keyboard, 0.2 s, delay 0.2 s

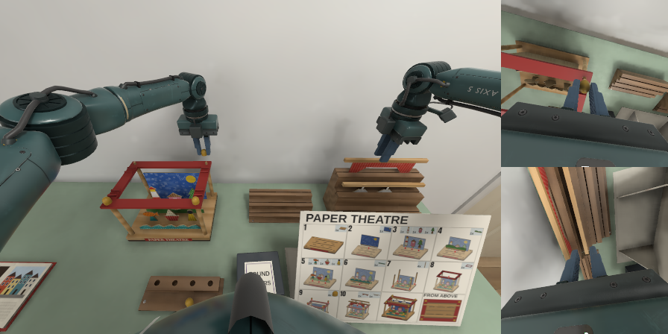R 378 336 435, 0 100 0, -1 0 -100, 20. L -155 379 513, 0 100 0, 100 0 0, 19. Base. Head 0 41. Camera 625, 0 66 75, 100 0 0

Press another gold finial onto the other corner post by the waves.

L> f9 x19
